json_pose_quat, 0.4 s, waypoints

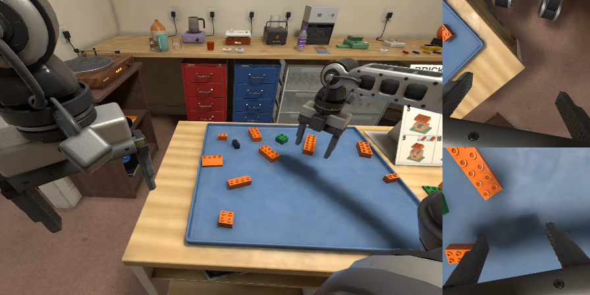R 349 -520 861, 0 1 -100, -98 -20 0, 76. L 342 -9 997, 0 0 -100, 0 100 0, 110. Base. Camera 112 -47 1224, 65 -43 -62, -55 -84 0
{"right": {"position": [0.349, -0.520, 0.861], "rotation": [0.004, -0.776, 0.631, 0.005], "gripper": 0.076}, "left": {"position": [0.342, -0.009, 0.997], "rotation": [0.001, 0.000, 1.000, 0.000], "gripper": 0.110}, "base": [0.000, 0.000, 0.000]}

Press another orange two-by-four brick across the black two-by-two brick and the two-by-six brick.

{"right": {"position": [0.444, -0.454, 0.842], "rotation": [0.004, -0.705, 0.709, 0.006]}, "left": {"rotation": [0.000, 0.000, 1.000, 0.000]}}
